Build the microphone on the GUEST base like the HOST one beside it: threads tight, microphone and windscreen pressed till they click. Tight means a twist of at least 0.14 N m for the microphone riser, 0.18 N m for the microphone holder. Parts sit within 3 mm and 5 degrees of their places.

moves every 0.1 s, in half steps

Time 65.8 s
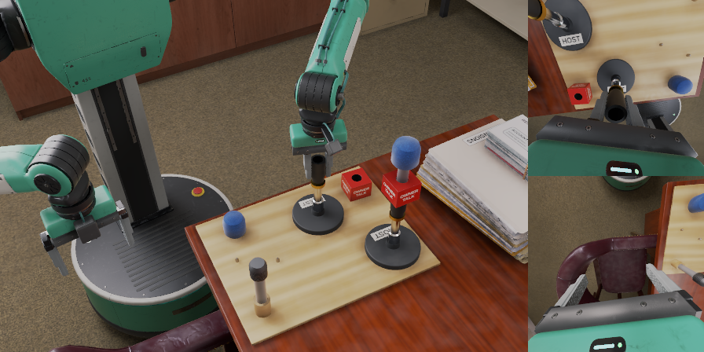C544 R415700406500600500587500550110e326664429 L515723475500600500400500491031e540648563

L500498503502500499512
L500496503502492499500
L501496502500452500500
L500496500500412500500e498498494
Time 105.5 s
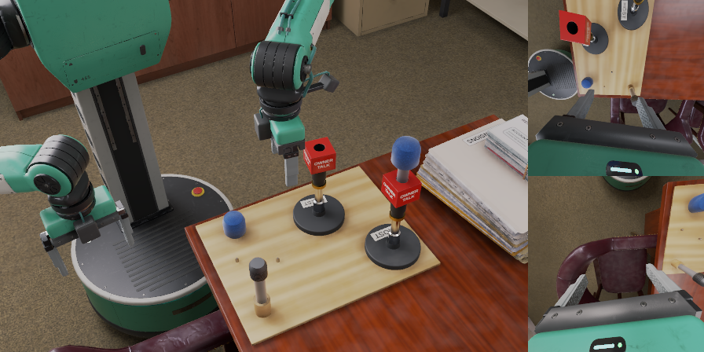C544 R415700406500600500587500550110e326663429 L497683437500600501526501403079e519628531

L454548417e432536414
L457556420e429542421
L460562425e426546426
L465570434
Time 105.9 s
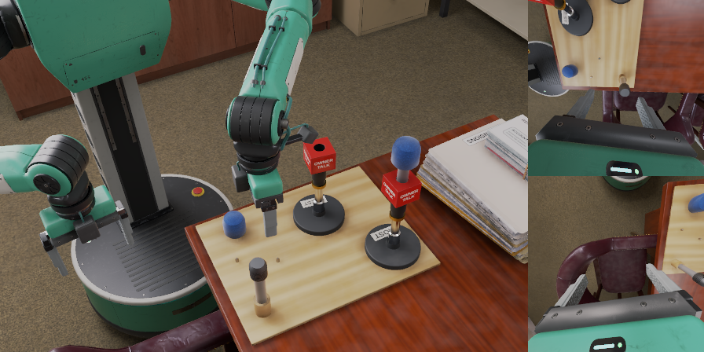C544 R415700406500600500587500550110e326663429 L487696419500600501526501403079e504635513

L470572445
L482564463
L491552482
L499536496
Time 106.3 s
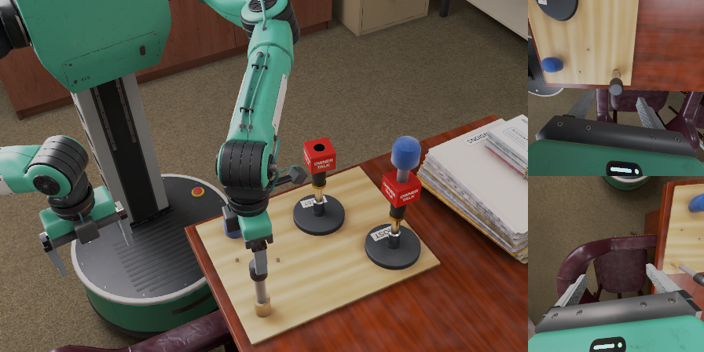C544 R415700406500600501587500550110e326663429 L483708412500600501526500403079e494645505

L502526503
L501516504
L501510504
L500506503
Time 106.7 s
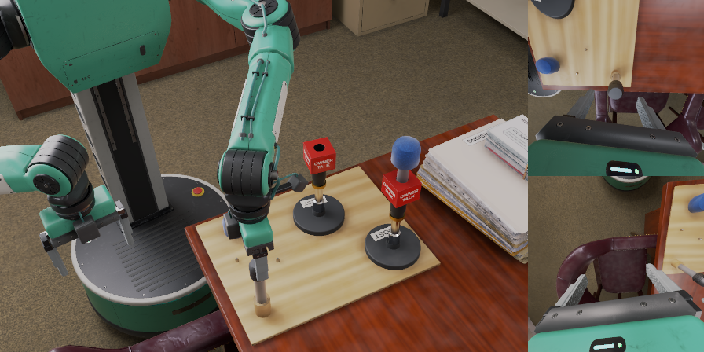C544 R415700406500600500587500550110e326663429 L483713412501600500526500403079e494648504

L501504504
L501502504
hold
hold
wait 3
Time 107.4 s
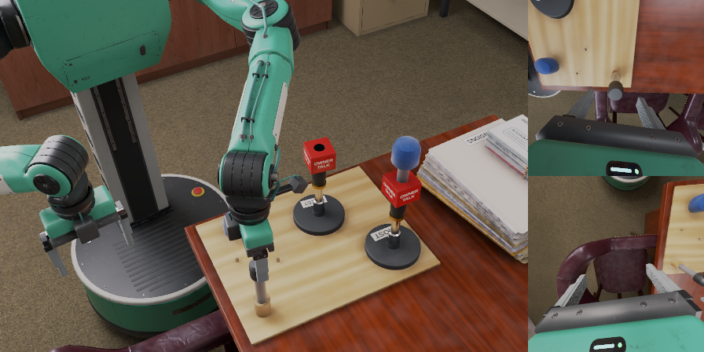C544 R415700406500600501587500550110e326663429 L483714412501600500526500403079e494649504

L502498506
hold
hold
hold
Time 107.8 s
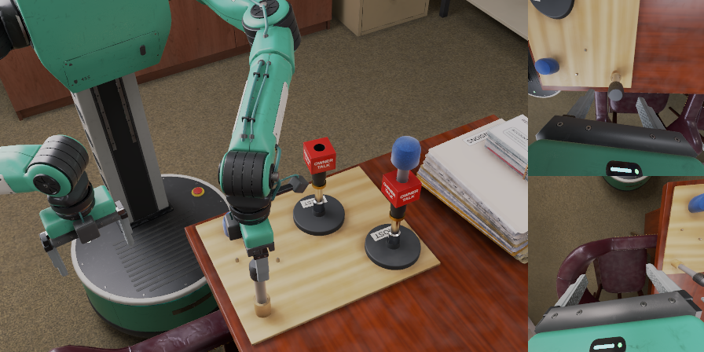C544 R415700406500600501587500550110e326663429 L484714412501600500526500403079e494648505

L501520504
L502544506e491522494
L502554506
L501548504
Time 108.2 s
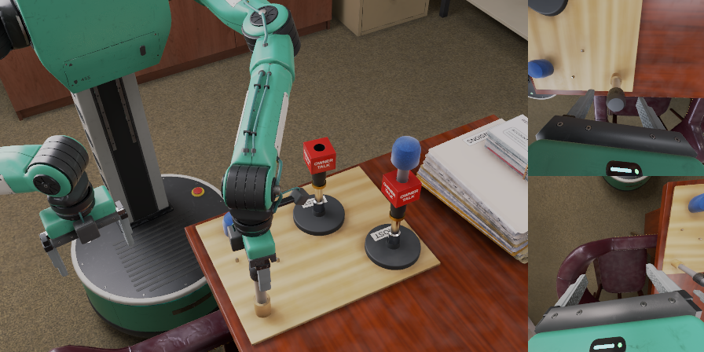C544 R415700406500600501587500550110e326663429 L484723412501600500526500403079e494652504

L498540504
L500526503
L501516504
L501510504
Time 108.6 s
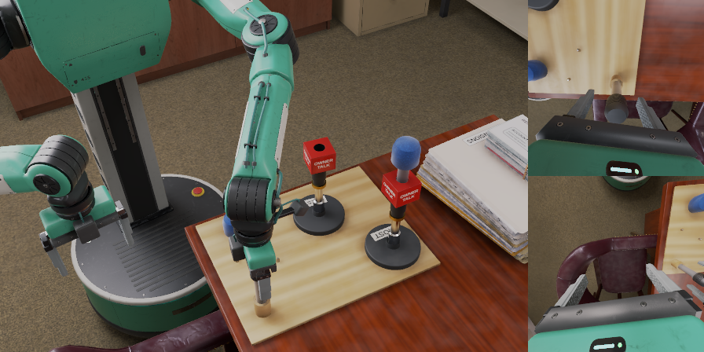C544 R415700406500600501587500550110e326663429 L484729412501600500526500403079e493656504

L501506504
L500504503
hold
hold
hold
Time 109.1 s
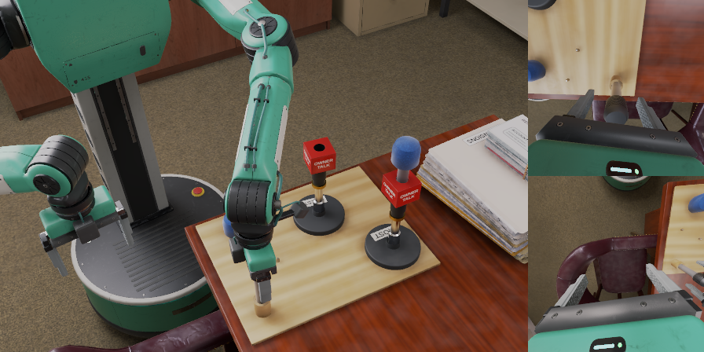C544 R415700406500600501587500550110e326663429 L484730412501600500526500403079e493657504

L501498504500500503460
L501498504500500503460
L501498504500500500460
L500498503499500498460
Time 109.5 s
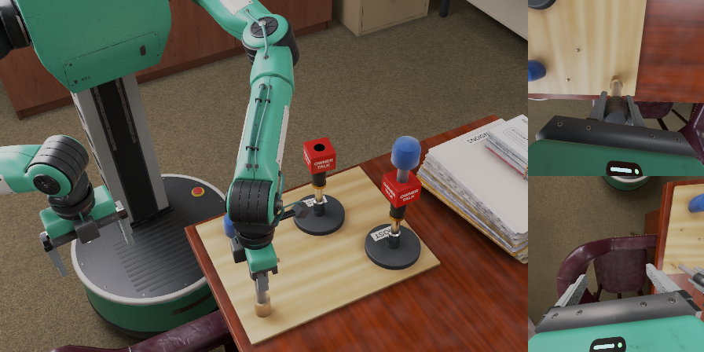C544 R415700406500600501587500550110e326663429 L484730412500600500526500403033e493657504

L498498504500500500467
hold
L500496503
L500494503
L501480504
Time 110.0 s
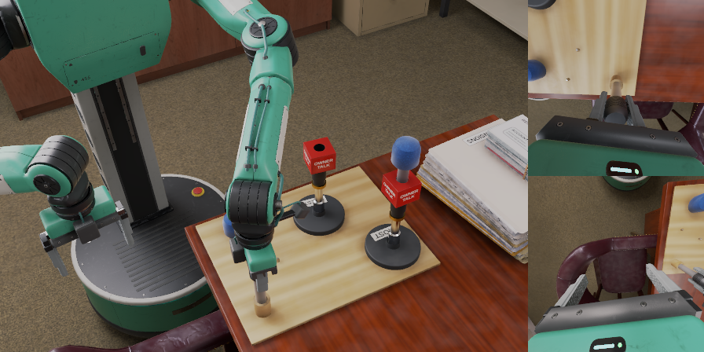C544 R415700406500600501587500550110e326663429 L484730412500600500526500403033e493657504

L501460504
L501444504
L501438504e495470496
L501432504e494466495
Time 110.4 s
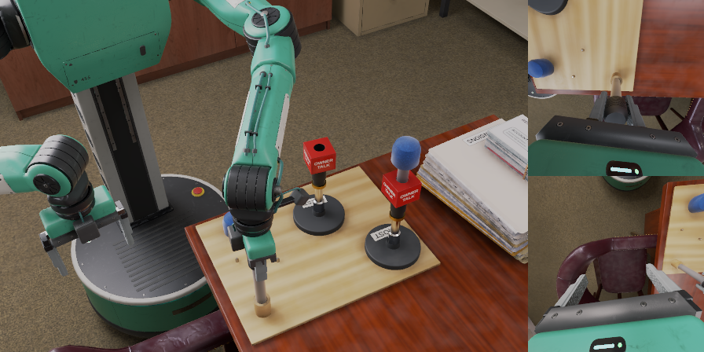C544 R415700406500600501587500550110e326663429 L484722412500600500526500403033e494652505

L501424504e494464499
L507420515e508462511
L517416532e528456524
L526414551e546452538
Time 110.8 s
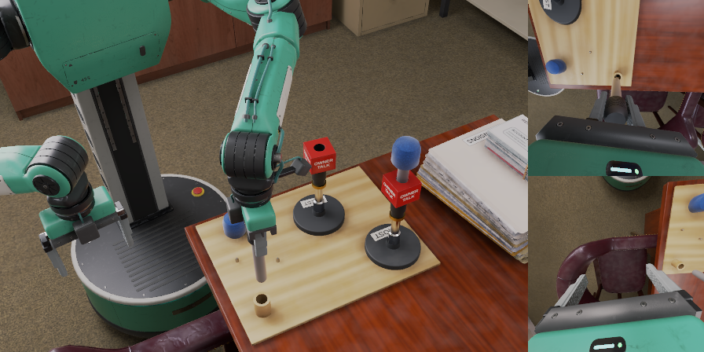C544 R415700406500600501587499550110e326663429 L485703415500600500526500403033e499641508

L531416564e556452550
L535424572e558456559
L538428577
L541430580
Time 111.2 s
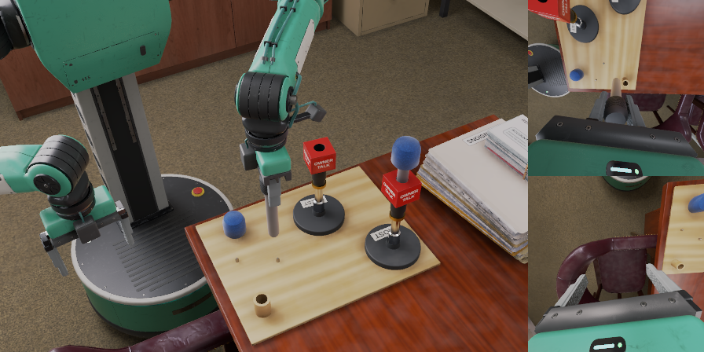C544 R415700406500600501587500550110e326663429 L492688428500600500526500403033e512630522

L542432581500500500500
L543436583e547470572
L544440584e542472571
L543442586e539478571
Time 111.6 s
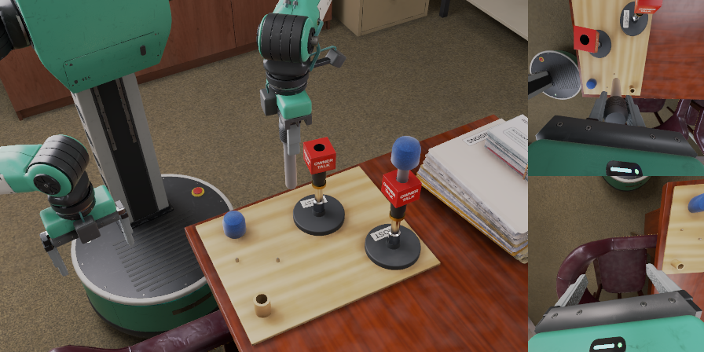C544 R415700406500600501587500550110e326663429 L501674445500600499526499403033e524623539

L543444586e536482573
L543448586e534486577
L543454586e530492573
L540466575e525498566
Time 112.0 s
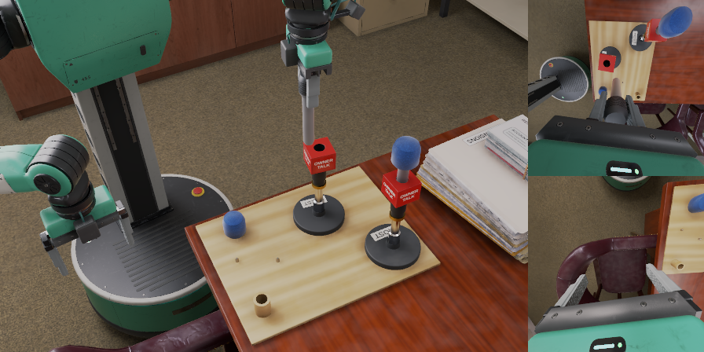C544 R415700406500600501587500550110e326663429 L512662466500600499526499403033e532619557

L529480558e518502549
L519494538
L507508520
L502514509
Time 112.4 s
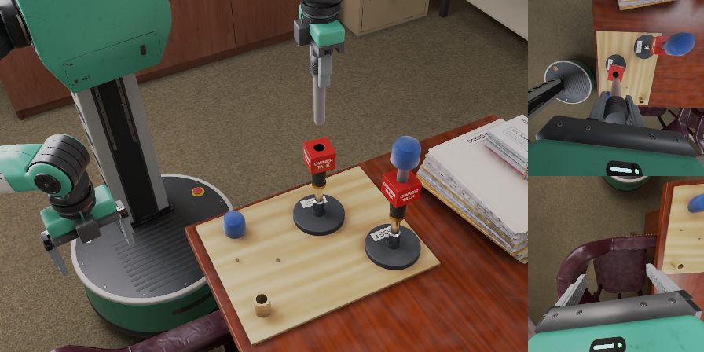C544 R415700406500600500587500550110e326663429 L516661475500600500526500403033e535620565

L500512503
L498508501
L498504501
L500500503
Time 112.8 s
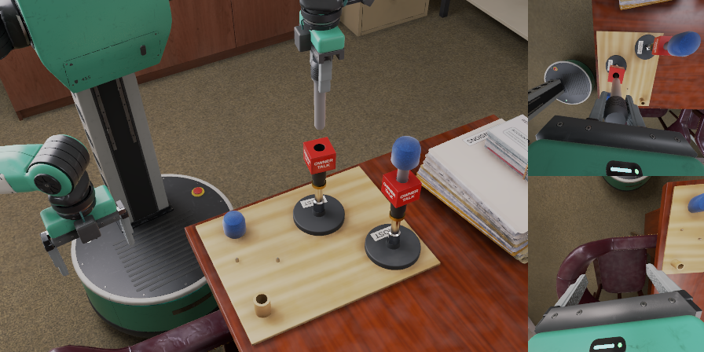C544 R415700406500600500587500550110e326663429 L517663475500600500526500403033e535622565

hold
L497498502
hold
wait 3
L497496500
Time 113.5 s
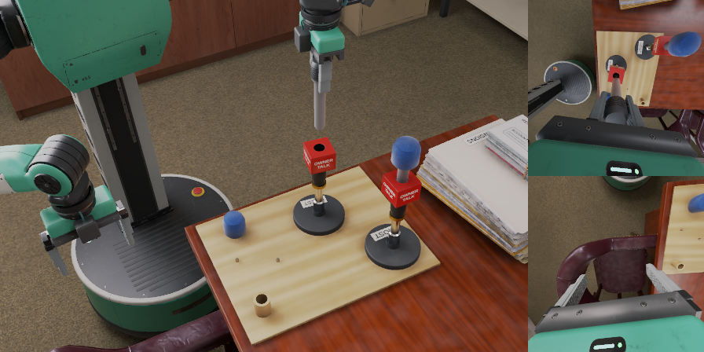C544 R415700406500600500587500550110e326663429 L516663475500600500526500403033e536622566

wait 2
L497498502
hold
L500500503
L500512503
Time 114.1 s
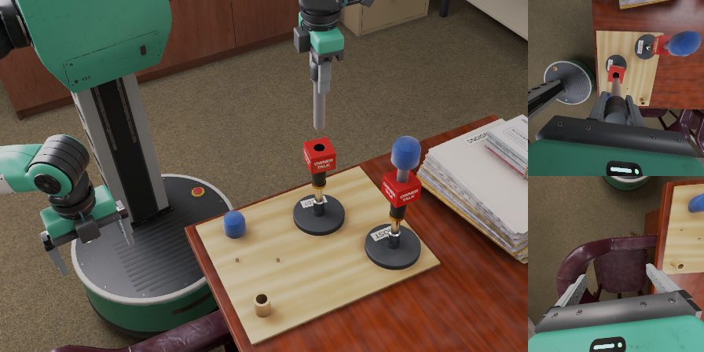C544 R415700406500600500587500550110e326663429 L516664475500600500526500403033e536622565

L498526504
L498536504
L498540504e504514499
L498534501e502510496
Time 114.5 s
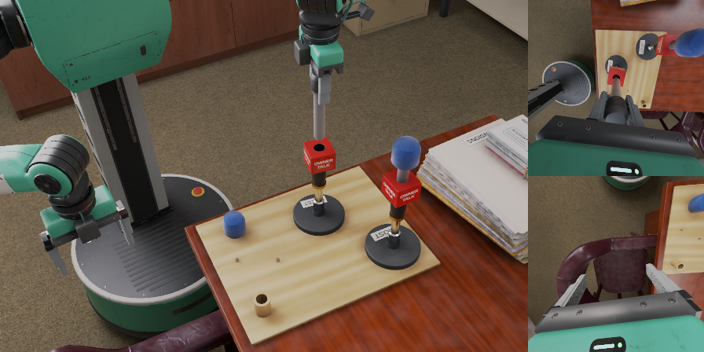C544 R415700406500600500587500550110e326663429 L516670475500600500526500403033e537625566

L498524501
L497518502
L497516502
L498516501
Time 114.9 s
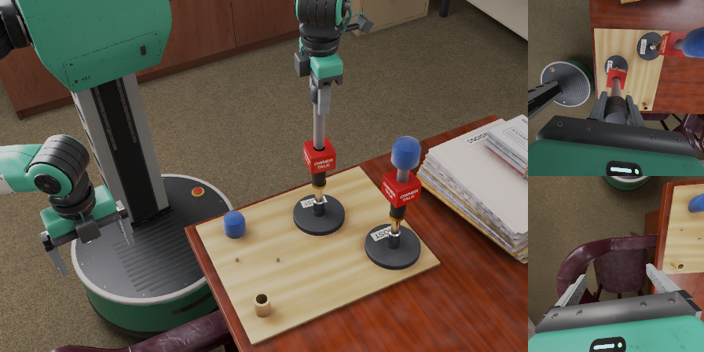C544 R415700406500600500587500550110e326663429 L516676475500600500526500403033e537627566

L498516501
L498508501
hold
hold
